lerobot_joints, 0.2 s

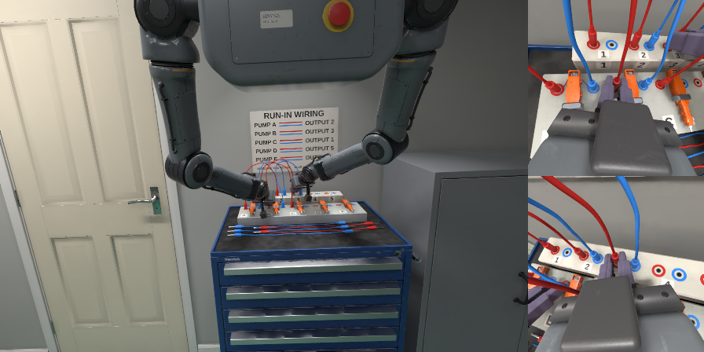R joints 24 6 -39 56 0 -19 24, 657 -53 103, 76 29 -58, 36 -93 0, 12. L joints 10 7 -37 66 12 -19 20, 584 74 70, 80 -19 -57, -22 -98 1, 13. Torso joints 781. Base. Camera -547 59 463, 97 2 -23, 1 -100 -5
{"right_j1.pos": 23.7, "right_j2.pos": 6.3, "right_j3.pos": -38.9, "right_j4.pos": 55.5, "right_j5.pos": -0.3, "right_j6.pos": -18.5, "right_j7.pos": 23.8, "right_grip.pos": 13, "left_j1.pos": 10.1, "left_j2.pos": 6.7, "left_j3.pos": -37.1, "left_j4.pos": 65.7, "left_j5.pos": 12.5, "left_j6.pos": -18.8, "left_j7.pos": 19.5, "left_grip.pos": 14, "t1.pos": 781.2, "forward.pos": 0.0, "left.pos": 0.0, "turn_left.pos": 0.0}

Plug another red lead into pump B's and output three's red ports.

{"right_j1.pos": 23.9, "right_j2.pos": 5.5, "right_j3.pos": -39.1, "right_j4.pos": 52.5, "right_j5.pos": -0.6, "right_j6.pos": -17.7, "right_j7.pos": 23.7, "right_grip.pos": 0, "left_j1.pos": 10.4, "left_j2.pos": 6.0, "left_j3.pos": -37.0, "left_j4.pos": 62.7, "left_j5.pos": 11.8, "left_j6.pos": -18.2, "left_j7.pos": 20.0, "left_grip.pos": 0, "t1.pos": 780.0, "forward.pos": 0.2, "left.pos": 0.1, "turn_left.pos": 0.0}
